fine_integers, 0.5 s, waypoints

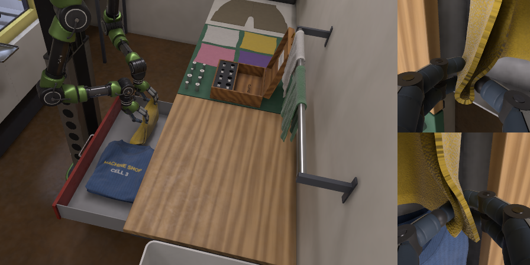R 309 -88 845, 63 12 -76, 75 14 64, 2, tips 0 -13 146, 12 5 146, -12 7 147. L 307 76 845, 64 -4 -77, -76 5 -64, 0, tips 0 7 147, 12 -7 147, -12 -7 146. Base. Camera 767 -1342 2128, -9 70 -71, 97 21 9
30886,-8768,84545,16611,19982,7277,215,0,-1316,14603,1151,495,14606,-1151,724,14651,30732,7553,84523,-17630,18838,-6883,0,0,706,14665,1152,-711,14693,-1151,-750,14610,0,0,0

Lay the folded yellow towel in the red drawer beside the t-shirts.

33172,-8794,79684,17068,20443,6608,0,0,1465,13055,1151,-1448,13575,-1152,-1366,13566,33112,7626,79632,-18094,19313,-6332,39,0,-2118,12942,1151,1338,13631,-1151,1210,13656,1,-2,1
